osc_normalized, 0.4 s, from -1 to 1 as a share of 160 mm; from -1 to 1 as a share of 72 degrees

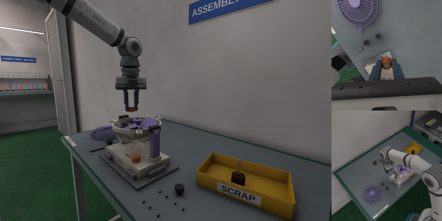R 561 -139 160, -1 1 -100, 84 -55 -1, 24. Base. Camera 98 -593 275, 83 53 -19, 54 -84 1

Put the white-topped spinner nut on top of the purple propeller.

[-0.330, -0.412, 0.146, 0.002, 0.000, 0.575, 0.74, 0.000, 0.000, 0.000]
